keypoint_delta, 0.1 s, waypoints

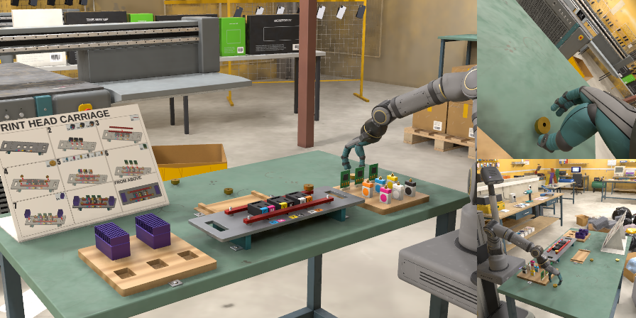R 354 532 1843, 0 100 0, -57 0 82, 42, tips 12 12 105, 20 66 105, 6 67 105. Base. Camera 1390, 0 26 97, 100 1 0

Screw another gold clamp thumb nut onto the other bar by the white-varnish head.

R499506501502500496498499504t499499499i500500500m500501500 B500499500
